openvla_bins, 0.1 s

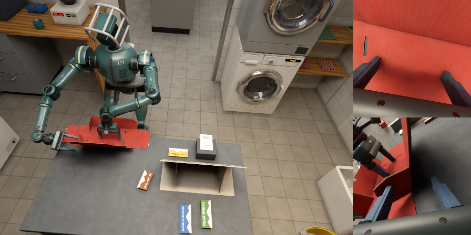R -621 162 1321, 93 23 28, -12 93 -36, 67. L -430 133 1403, -5 75 66, -100 -8 1, 110. Base. Camera 1194, 4 -64 -76

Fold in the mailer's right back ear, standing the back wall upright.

138 128 129 122 132 123 131 128 128 128 128 128 128 255 128 128 128
